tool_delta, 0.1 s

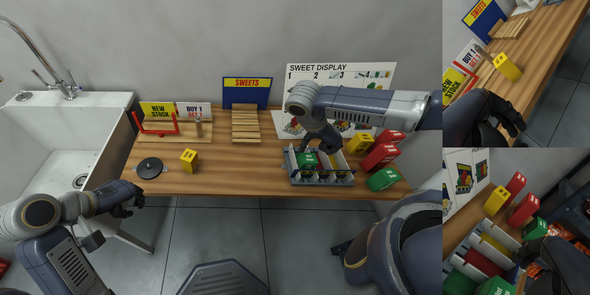R 311 483 373, 1 100 -2, 100 -1 -2, 68, tips 15 5 124, 24 88 125, 6 88 126, -10 40 59, -22 40 54. L -245 513 188, 0 100 1, -51 0 -86, 14, tips 15 -32 124, 24 -61 126, 7 -60 125, -10 -40 66, -22 -40 59. Base. Camera 615, 0 78 62, 100 0 0

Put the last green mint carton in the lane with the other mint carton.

R490543484500501495503t500499500i500501500m500502500r500500503l501499504 L500500500r500500500l500500500 B500500500
